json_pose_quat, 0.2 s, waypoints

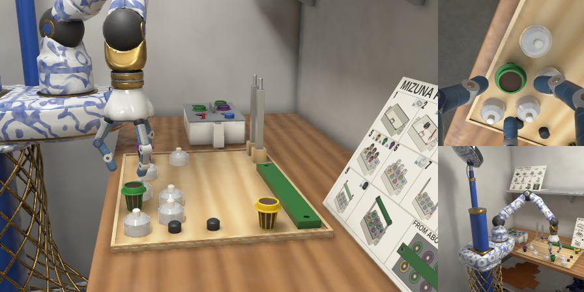R 240 -432 106, 1 0 -100, 100 -5 1, 58, tips 0 -37 146, 32 19 147, -33 18 147. Base. Camera 278 -1319 394, 14 95 -28, 99 -15 0
{"arm": {"position": [0.240, -0.432, 0.106], "rotation": [0.002, 0.725, 0.688, 0.003], "gripper": 0.058, "thumb": [0.000, -0.037, 0.146], "index": [0.032, 0.019, 0.147], "middle": [-0.033, 0.018, 0.147]}, "base": [0.000, 0.000, 0.000]}

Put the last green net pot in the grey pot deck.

{"arm": {"position": [0.240, -0.432, 0.101], "rotation": [0.002, 0.726, 0.688, 0.004], "index": [0.030, 0.018, 0.147]}, "base": [0.000, 0.000, 0.001]}
